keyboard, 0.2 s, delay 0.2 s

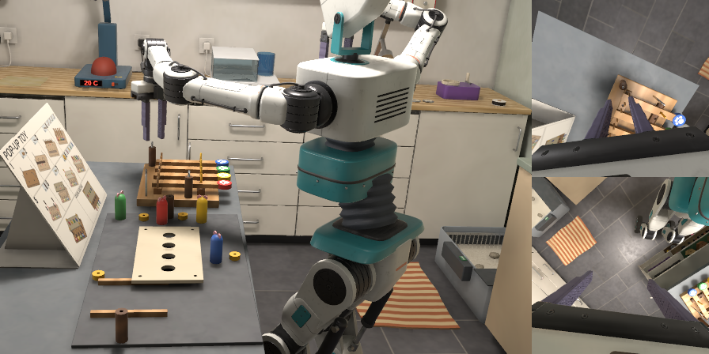R 253 382 2084, 0 100 0, -63 0 -78, 128. L -301 558 1813, -1 100 0, 79 1 62, 38. Base. Camera 693, 2 35 94, 100 -7 0

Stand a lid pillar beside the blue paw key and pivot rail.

L> d16 f3 s51 e5
